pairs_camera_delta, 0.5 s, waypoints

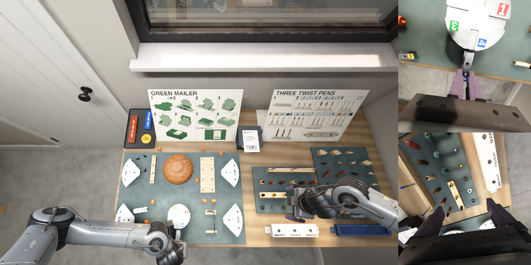R 359 280 732, 0 36 93, -17 92 -36, 94. L -91 469 776, 0 36 93, 100 0 0, 12. Base. Head 0 69. Camera 1813, 0 -36 -93

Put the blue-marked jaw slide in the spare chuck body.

R: position x=+0 y=+0 z=+0 | L: position x=+1 y=-4 z=+2 rotation rx=+0.5 ry=-0.2 rz=-0.5 grip=-12
